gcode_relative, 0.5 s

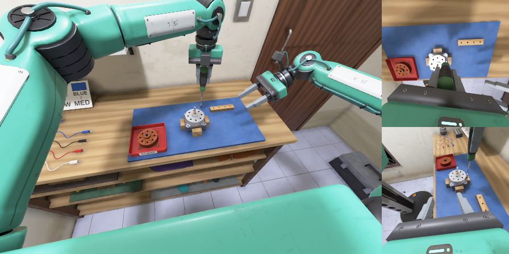R 509 -295 201, -1 82 -58, 100 0 0, 58. L 613 -151 244, 0 0 -100, -22 -98 0, 29. Base. Head -10 50. Camera 131 -17 548, 63 -11 -77, -17 -98 0

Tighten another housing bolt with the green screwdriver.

T2 G91 G1 X0.4 Y0.3 Z-5.8 A0.0 B0.1 C6.8 S0.0
